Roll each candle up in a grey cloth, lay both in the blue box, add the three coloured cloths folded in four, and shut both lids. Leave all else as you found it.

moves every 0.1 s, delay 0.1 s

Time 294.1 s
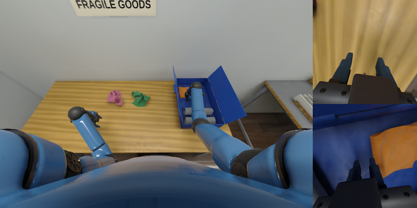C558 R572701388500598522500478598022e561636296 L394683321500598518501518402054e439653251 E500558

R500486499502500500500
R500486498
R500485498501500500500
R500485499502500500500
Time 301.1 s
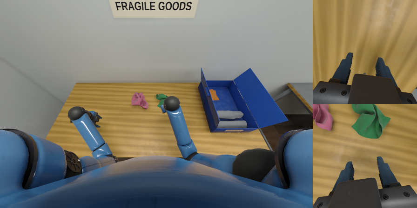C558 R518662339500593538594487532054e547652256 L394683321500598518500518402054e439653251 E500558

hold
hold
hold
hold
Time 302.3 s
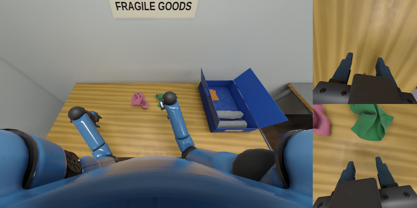C558 R517669347500595530596491527048e545651263 L394683321500598518500518402054e440653251 E500558

R494518522494505502500
R494518521494505502500
R494517522494505502500
R495517522493505502500
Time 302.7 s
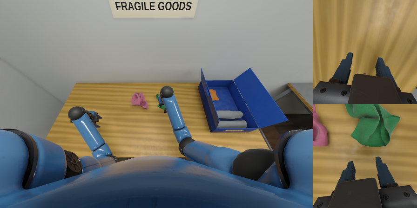C558 R514677357499598521598496520048e542648273 L394683321500598518500518402054e439653251 E500558

R495519520494504502500
R495521518494503501500
R495523517494502500500
R495523516494500500500
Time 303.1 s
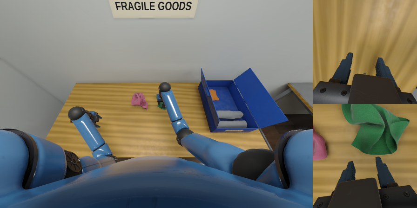C558 R512686365499599511599500514048e539643283 L394683321500598518500518402054e439653251 E500558

R495524514494500500500
R496524513495500499500
R497519511496500499500
R498512508497500500500
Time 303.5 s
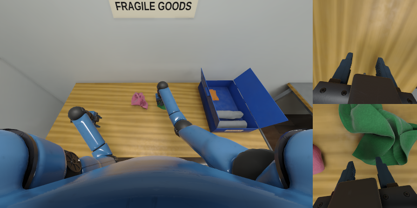C558 R510697372500600502599500514048e536636294 L394683321500598518500518402054e439653251 E500558

R499506504
R500502500500500500500
R500499499
hold
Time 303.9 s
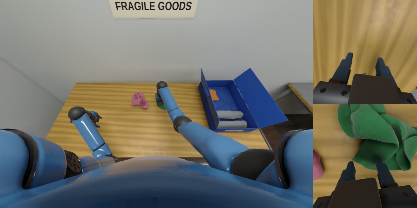C558 R509699373500600500599500514048e535633298 L394683321500598518500518402054e439653251 E500558

hold
hold
R500502500
R500505500
R500509500
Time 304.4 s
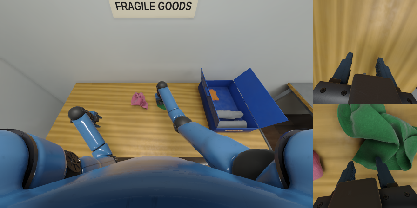C558 R509700373500600500599500514048e535633298 L394683321500598518500518402054e439653251 E500558

R500511500
R501511500
R501511500
R500509500
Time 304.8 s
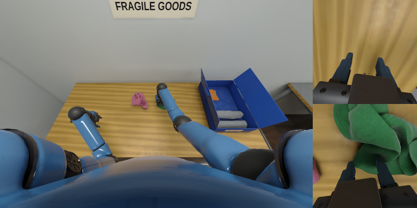C558 R509705373500600500599500514048e535632298 L394683321500598518500518402054e439653251 E500558

R500506500
hold
hold
hold
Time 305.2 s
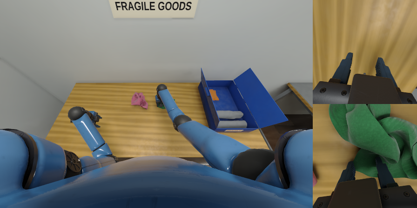C558 R509707373500600500599500514048e535632299 L394683321500598518500518402054e439653251 E500558

R500501500
hold
R500501500
R500502500
hold
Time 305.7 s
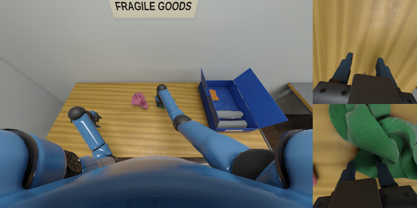C558 R509707373500600500599500514048e535632299 L394683321500598518500518402054e439653251 E500558

R500502500
R500503500
hold
R500503499500500500495
hold
R500502498500500500490
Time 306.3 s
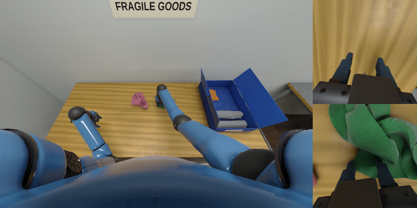C558 R509707374500600500599500514048e534632300 L394683321500598518500518402054e439653251 E500558

hold
R501503498500500500491
R501503497
R501504497500500500495
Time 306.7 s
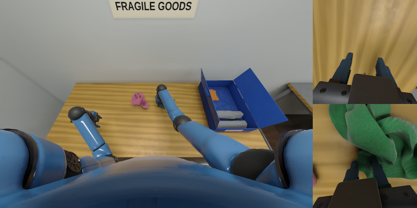C558 R509707373500600501599500514033e535632299 L394683321500598518500518402054e439653251 E500558

hold
R501504497499500500495
hold
R501504497499500500495
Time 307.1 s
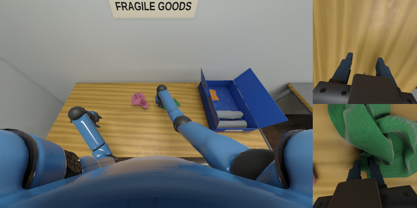C558 R509707373500600500599500514023e535633298 L394683321500598518500518402054e439653251 E500558

R501504496
R501504496500500500495
hold
R500503497499499500493
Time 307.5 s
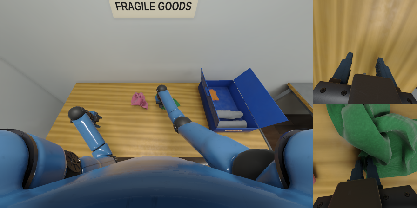C558 R510707372500600501599500514014e535633298 L394683321500598518500518402054e439653251 E500558

R500504497499499500493
R500504498500500500500
R501503498500500500495
hold
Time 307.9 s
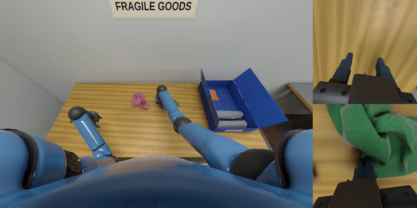C558 R509707372500600501599500515003e535634297 L394683321500598518500518402054e439653251 E500558

R501504498
hold
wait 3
R501502495499498500500
R501499491499496500500
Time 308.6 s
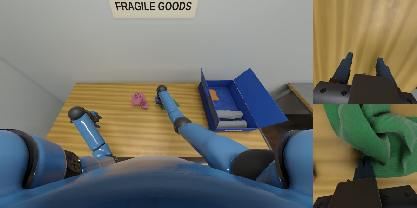C558 R510707372500600501599500515003e535634297 L394683321500598518500518402054e439653251 E500558

R501495488499493500500
R501491487500490500500
R502491485500488500500
R503493483499487500500
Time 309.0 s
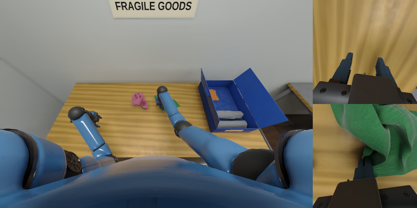C558 R510705367500600500597500525003e536638292 L394683321500598518500518402054e439653251 E500558

R503495483499486500500
R503497483500485500500
R504497483500485500500
R505497483500485500500
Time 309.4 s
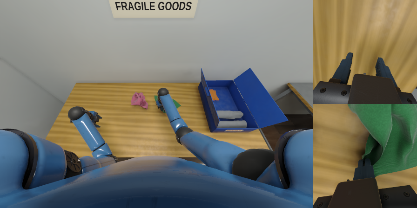C558 R511703360500600500590500545003e539642284 L394683321500598518500518402054e439653251 E500558

R504497483500485500500
R504497483499485500500
R504497483499485499500
R504497484500486499500
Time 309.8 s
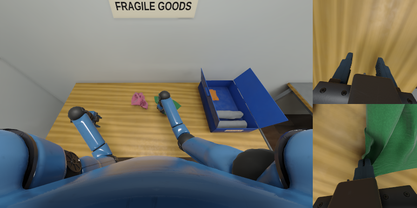C558 R513701352500600500577500564003e541646277 L394683321500598518500518402054e439653251 E500558

R504497487500489500500
R503498491500492500500
R501499496500496500500
hold
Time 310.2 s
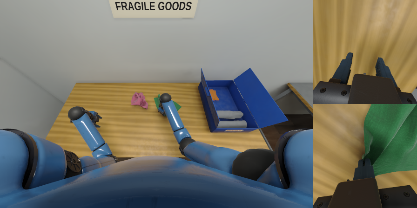C558 R515700347500600500565500576003e543648272 L394683321500598518500518402054e439653251 E500558

R500500500
hold
L501500500500500500494
R501500498500499500500 L505500502500499500500
R502500497 L510500504499497499500
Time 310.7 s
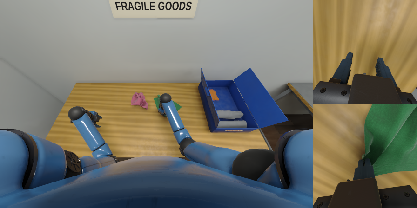C558 R515700346501600500564500577003e543648272 L394683321500598518501518402054e440653251 E500558

R504500496500498500500 L515499506499495498500
R505500495500497500500 L518499508499495498500
R505500494500497500500 L520500508498495498500
R504500494500497500500 L520500509498494498500
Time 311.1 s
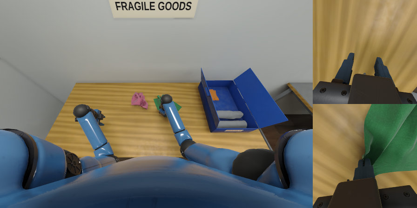C558 R517700344500600500562500579003e544649270 L401683324501599516508516402048e440653251 E500558

R504499494500497500500 L520500509499494497500
R504499494500497500500 L520500509499494497500
R504500494500497500500 L520500508498494498500
R504500495500497500500 L520499508498494498500
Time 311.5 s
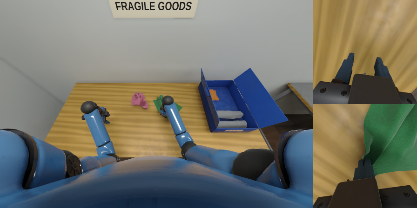C558 R518700342500600500558500581003e545650267 L410683328503599514518513402048e441653253 E500558

R504500495500497500500 L520499509499494498500
R505500494500497500500 L520500509499495497500
R505499494500497500500 L520500508499495497500
R504499494500497500500 L520500508498494498500
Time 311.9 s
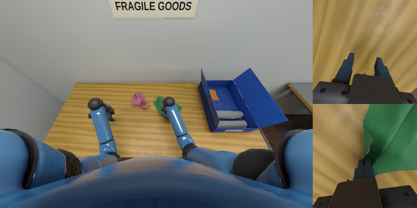C558 R520700339500600500555500584003e546651265 L418683332505599512526510404048e441653255 E500558

R504500494500497500500 L520500509498494498500
R505500495500498500500 L519499509499494498500
R505500495499498500500 L520499509499494497500
R504500494500497500500 L520500508498494497500
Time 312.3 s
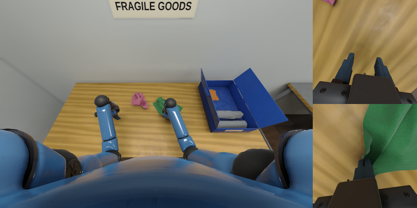C558 R522700337500600500552500586003e547651262 L427683336507599510536507407048e442652257 E500558

R504499494500497500500 L520500508498495498500
R504499494500497500500 L520499509499495498500
R504500494500497500500 L520500509499494498500
R504500494500497500500 L520500508499494498500
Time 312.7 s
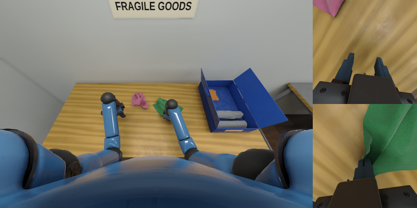C558 R524700334500600500548500588003e548652259 L436683340510599508544503410048e443652261 E500558

R504499495500497500500 L520500508499494498500
R505500494500497500500 L519501509499493498500
R505500494500497500500 L519501509498493500500
R504500494500497500500 L519502508499493501500
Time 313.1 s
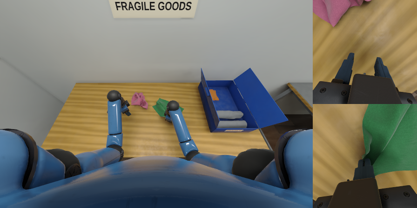C558 R526700332500600500544500590003e550652257 L445683344511599507553500415048e444651264 E500558

R504500495500497500500 L520502507499492501500
R504499495500497500500 L519502507499492501500
R504499494500497500500 L519503508499492501500
R505500494500497500500 L519503508499492501500
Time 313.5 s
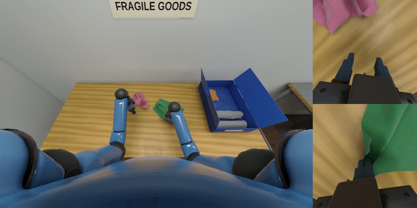C558 R528700330500600500540500592003e550653254 L453685347508599506562500422048e446650267 E500558

R505500494500497500500 L519502508499492501500
R504500494500498500500 L519502507499492502500
R504500494500497500500 L520503507499492502500
R504499495500497500500 L519503507499493501500
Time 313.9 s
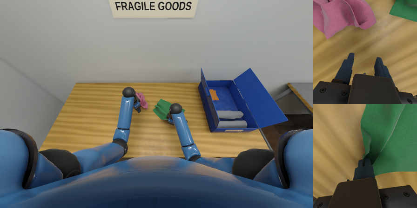C558 R530700327500600500536500593003e551653251 L462686351505600505572500430048e449649271 E500558

R503499496500498500500 L515502506499494501500
R502500497 L510501504499496500500
R501500498500499500500
L501500500
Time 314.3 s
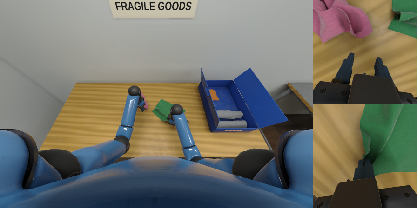C558 R531700325500600500534500594003e552653249 L467687353503600504577500436048e451648274 E500558

hold
hold
L505502501500498501460
L511504501500497501460
L516506502499496501460
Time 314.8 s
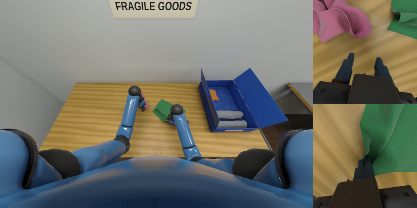C558 R531700325500600500533500594003e552653249 L468687353503600504578500437048e452648275 E500558

L519507502499495501500
L521508503499495501500
L522509503499495501466
L522508503499495500500
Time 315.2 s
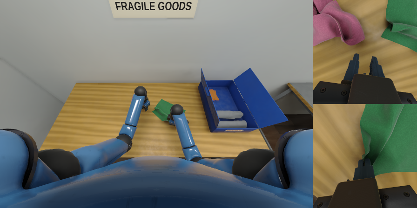C558 R531700325500600500533500594003e552653249 L476690354501600503582501442020e455646277 E500558

L521508502499495500500
L521509502499495501500
L520510502499496501500
L518513502
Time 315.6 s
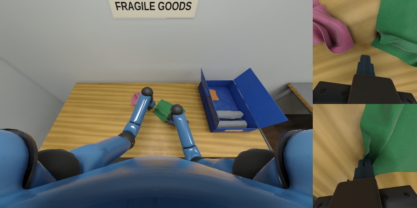C558 R531700325500600500533500594003e552653249 L486694355500600501586501449000e459644280 E500558

L515516502500499500500
L512518502
L510519501
L506516501
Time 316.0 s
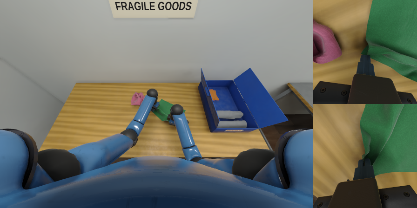C558 R531700325500600500533500594003e552653249 L492701356499600500587501451000e462643282 E500558

L502511500
L500505500
hold
hold
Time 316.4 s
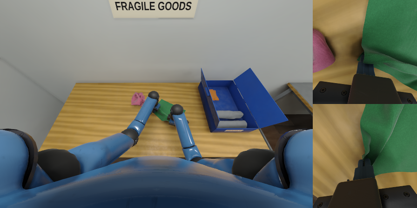C558 R531700325500600500533500594003e552653249 L494707356499600500587501451000e463642283 E500558

hold
L500501500
hold
L500501500
L500501500
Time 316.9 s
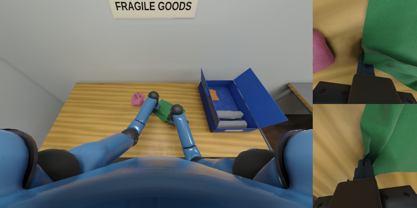C558 R531700325500600500533500594003e552653249 L494707357499600500587501451000e463642283 E500558

L500501499
L500501500
hold
hold
hold
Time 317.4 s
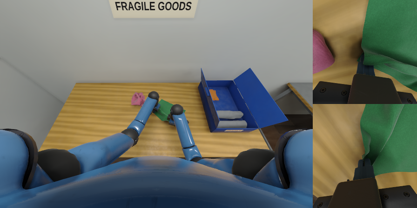C558 R531700325500600500533500594003e552653249 L494708357499600500587501451000e463642283 E500558

L498501497500499500500
L496501493500497500500
L494501489500495500500
L493501488500495500500
L493502488499495500500
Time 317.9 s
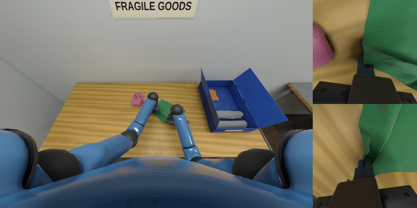C558 R531700325500600500533500594003e552653249 L493708354500600501589501454000e462644280 E500558

L494502488499495500500
L494502488500495500500
L493502487500495500500
L493502487499494500500
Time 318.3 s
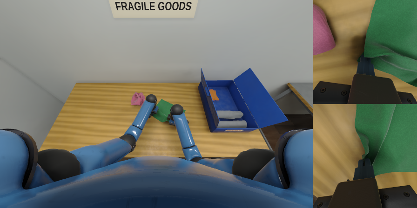C558 R531700325500600500533500594003e552653249 L490708350500600501592500461000e460646275 E500558

L494502487499495500500
L494502488499495501500
L493502488499495501500
L493502488500495500500
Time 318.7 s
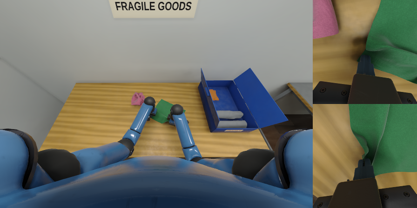C558 R531700325500600500533500594003e552653249 L488708345500600500595500468000e457648271 E500558

L493502487500495500500
L493502487499495500500
L493502487499494500500
L494502488500494500500
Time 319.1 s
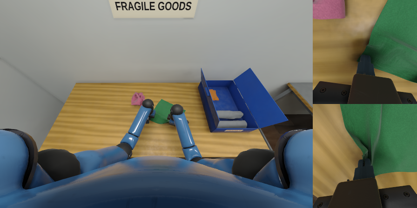C558 R531700325500600500533500594003e552653249 L485708340500600500597500476000e455650265 E500558

L494502488500495500500
L495502490499496501500
hold
L498502498
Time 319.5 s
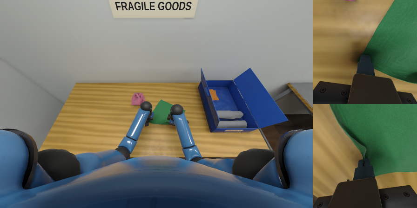C558 R531700325500600500533500594003e552653249 L483708335500600500599500483000e453651261 E500558

L499502499
hold
R500501499500498500500
R500502497500495500500
R500502496500491500500
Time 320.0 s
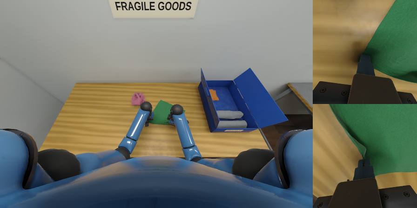C558 R531700325500600500532500595003e552653249 L482708335499600500599501483000e453651261 E500558

R499503495500487500500
R499504493500485500500
R499504492500485500500
R499504492500485500500
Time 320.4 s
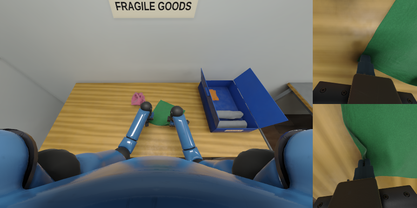C558 R531702323500600500516500599003e553653247 L482708335499600500599501483000e453651261 E500558

R499504493500485500500
R499505493500486500500
R499505493500487500500
R500505493500489500500
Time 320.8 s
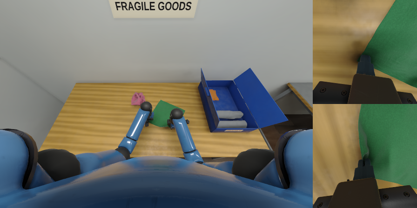C558 R531704320500600500493500600003e554653243 L482708335499600500599501483000e453651261 E500558

R500505492500491500500
R500505493500493500500
R500504495500495500500
R500502497
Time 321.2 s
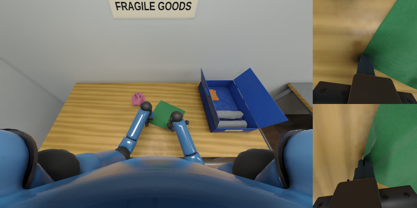C558 R530706316500600500479500598003e555653240 L482708335499600500599501483000e453651261 E500558

hold
hold
hold
R501499497499500500510
R502498494499500500521
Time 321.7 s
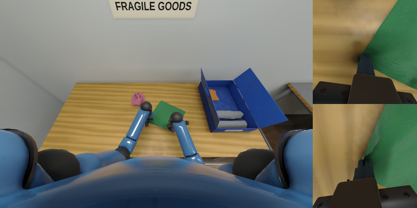C558 R531706316500600500477500597003e555653239 L482708335499600500599501483000e453651261 E500558

R502498493
R502499494
R501499495 L499502499500500500500
R501499495
